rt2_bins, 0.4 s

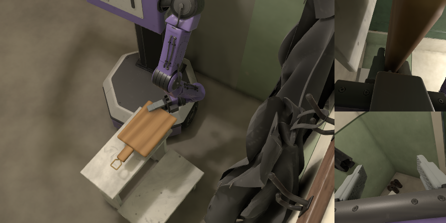R 540 -332 1215, 69 69 -20, 63 -72 -29, 94. L 268 176 574, 78 -62 -2, -3 -6 100, 22. Camera 958 698 2366, -36 -23 -90, -48 88 -3

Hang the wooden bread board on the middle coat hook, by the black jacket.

0 128 128 128 128 128 128 0 190 162 159 151 110 139 255
